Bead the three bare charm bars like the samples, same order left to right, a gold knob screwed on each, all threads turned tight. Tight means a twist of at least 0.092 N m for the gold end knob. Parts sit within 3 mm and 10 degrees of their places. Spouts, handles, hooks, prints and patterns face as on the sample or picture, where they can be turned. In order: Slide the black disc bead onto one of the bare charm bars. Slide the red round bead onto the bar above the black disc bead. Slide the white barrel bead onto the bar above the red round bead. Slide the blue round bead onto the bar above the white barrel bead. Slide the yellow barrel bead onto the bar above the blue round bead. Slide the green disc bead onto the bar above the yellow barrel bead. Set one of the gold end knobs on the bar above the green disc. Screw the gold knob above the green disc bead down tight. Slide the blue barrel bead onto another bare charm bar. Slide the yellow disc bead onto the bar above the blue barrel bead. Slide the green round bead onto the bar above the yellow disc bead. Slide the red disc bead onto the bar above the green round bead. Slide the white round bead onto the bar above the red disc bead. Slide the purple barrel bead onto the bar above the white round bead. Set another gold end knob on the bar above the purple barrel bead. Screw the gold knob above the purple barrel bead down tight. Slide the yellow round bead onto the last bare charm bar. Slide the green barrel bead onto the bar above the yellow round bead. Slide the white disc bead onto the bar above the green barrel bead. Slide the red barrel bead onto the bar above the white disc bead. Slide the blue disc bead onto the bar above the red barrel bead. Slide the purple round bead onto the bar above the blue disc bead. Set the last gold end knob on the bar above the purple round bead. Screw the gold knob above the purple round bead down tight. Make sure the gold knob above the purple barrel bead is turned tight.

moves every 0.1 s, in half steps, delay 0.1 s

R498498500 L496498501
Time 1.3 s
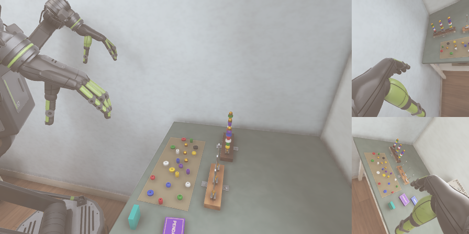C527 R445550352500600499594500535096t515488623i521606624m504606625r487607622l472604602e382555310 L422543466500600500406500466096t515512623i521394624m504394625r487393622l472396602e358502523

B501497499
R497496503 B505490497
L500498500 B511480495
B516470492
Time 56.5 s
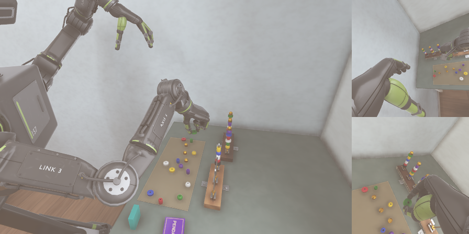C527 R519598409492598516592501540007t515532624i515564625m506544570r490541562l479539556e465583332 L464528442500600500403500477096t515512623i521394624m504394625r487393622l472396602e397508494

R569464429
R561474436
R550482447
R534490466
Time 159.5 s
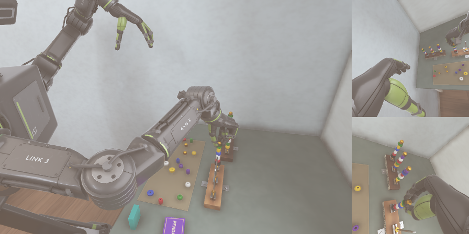C527 R535602394500600500586500551007t514536624i524556625m505559626r490540559l479540554e469568322 L464528442500600500403500477096t515512623i521394624m504394625r487393622l472396602e397508494

R499494498500532500500
R499494498500512500500t506518493i498493497m500489494r500501499l500501498
Rt507521492i498492497m500487494
Rt507523491i498491497m500486493r500501499l500501499
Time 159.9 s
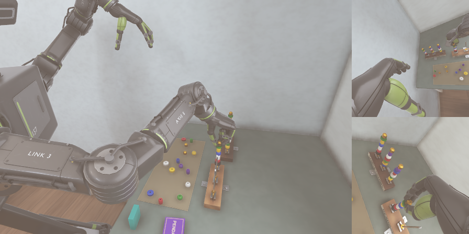C527 R534602394500600500594500533007t512536624i524556625m505560626r490541557l478541551e469568323 L464528442500600500403500477096t515512623i521394624m504394625r487393622l472396602e397508494

Rr499501499
R499494496500502500500i498491496r499502499
R499494496500516500500t507523491
R499494498500528500500
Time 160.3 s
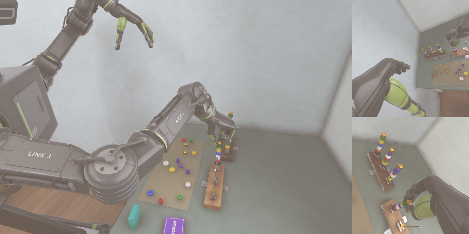C527 R535602394500600500596500529006t513536624i524555625m506560626r490543556l478542551e469567324 L464528442500600500403500477096t515512623i521394624m504394625r487393622l472396602e397508494

R499494496500522500500
hold
Rt509523491m499485492
hold
hold
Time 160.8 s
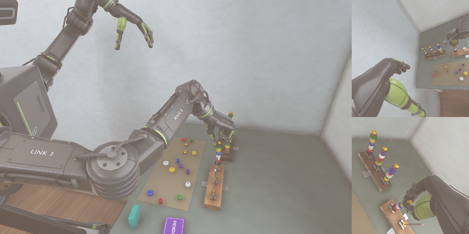C527 R534602394500600500598500520006t512537624i524555624m506560626r490543556l478542551e469567325 L464528442500600500403500477096t515512623i521394624m504394625r487393622l472396602e397508494

R500494496500508500500t510523491
R500494496500514500500
R500494496500512500500
hold
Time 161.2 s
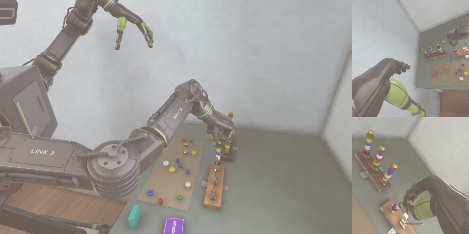C527 R535602394500600500599500513006t512537624i524555624m506560626r490543556l478542551e469567327 L464528442500600500403500477096t515512623i521394624m504394625r487393622l472396602e397508494

Rt511523491m499484492
hold
hold
R500494496501508502500t512523491
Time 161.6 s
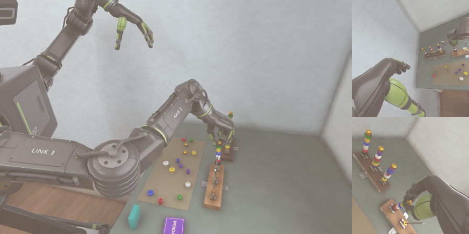C527 R535602394500600500599500513006t513536624i524555624m506560626r490543556l478542551e469567327 L464528442500600500403500477096t515512623i521394624m504394625r487393622l472396602e397508494

R499494496500514500500
R499494496500512500500
Rt506523491i497491497m499483491
Rt495520492i498491497m500486494
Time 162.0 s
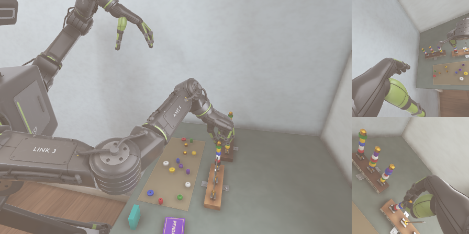C527 R535602395500600500600500506000t526549620i523554624m505558625r490543556l478542551e470567329 L464528442499600500403499477096t515512623i521394624m504394625r487393622l472396602e397508494

Rt492510495
R497496497500500500500i498489496
Rt492510495
Ri497488495
